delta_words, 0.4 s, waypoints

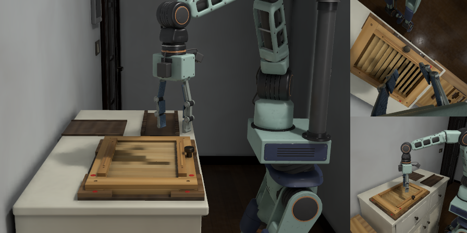R 0 342 1262, 1 100 0, 80 -1 -59, 70. Base. Camera 480, 0 25 97, 100 -1 0

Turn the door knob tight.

done
